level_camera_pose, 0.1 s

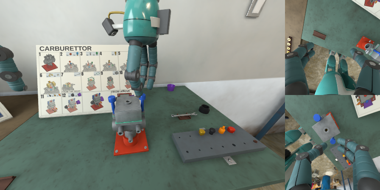R 0 88 205, 0 100 1, 35 -1 94, 26, tips 0 -22 146, 12 21 146, -12 21 147. L -275 63 132, 1 100 1, 87 -1 49, 95, tips 0 56 146, 12 -55 147, -12 -56 147. Base. Head -9 29. Camera 284, 0 48 88, 100 0 0
R500522301500600501535499594026t500500500i500500500m500500500 L431516283501600501587499549095t500500500i500500500m500500500 B500500500 E500500

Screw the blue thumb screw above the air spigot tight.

R500522301500600501491499600026i500499500 E501500
